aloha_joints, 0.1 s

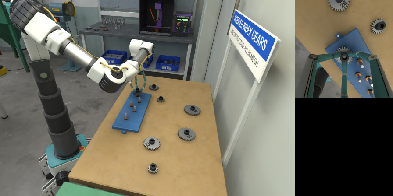R joints 42 37 -47 92 -127 99 -36, 511 -173 72, 0 -1 -100, -28 -96 1, 21, tips 0 -15 199, 15 10 199, -14 10 199. Torso joints 465. Base. Camera 22 -1080 694, 44 70 -56, 86 -52 3
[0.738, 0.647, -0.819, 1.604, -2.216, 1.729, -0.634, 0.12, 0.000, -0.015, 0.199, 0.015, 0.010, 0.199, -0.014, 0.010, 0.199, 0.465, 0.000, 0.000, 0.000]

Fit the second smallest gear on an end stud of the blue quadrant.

[0.727, 0.645, -0.826, 1.590, -2.227, 1.705, -0.641, 0.04, 0.000, 0.000, 0.194, -0.011, -0.001, 0.188, 0.011, -0.003, 0.188, 0.465, 0.000, 0.000, 0.000]
